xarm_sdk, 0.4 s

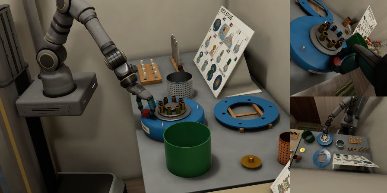R 478 -249 72, 0 1 -100, 84 -55 -1, 22, tips 13 23 104, 20 58 105, 5 58 105. Base. Camera 693 -1377 734, -16 87 -46, 99 13 -10
arm.set_servo_cartesian([478.2, -249.3, 72.2, -179.4, -0.5, 56.7])
arm.set_gripper_position(233)
arm.move_thumb(12.7, 22.9, 104.1)
arm.move_index(20.3, 57.6, 105.2)
arm.move_middle(5.2, 57.6, 105.2)
base.move(0.0, 0.0, 0.0)

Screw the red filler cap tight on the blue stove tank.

arm.set_servo_cartesian([479.8, -249.9, 73.2, -179.7, 0.1, 7.5])
arm.set_gripper_position(79)
arm.move_thumb(14.5, 40.4, 99.0)
arm.move_index(18.4, 48.2, 102.6)
arm.move_middle(5.0, 47.9, 101.7)
base.move(-0.2, 0.2, 0.0)
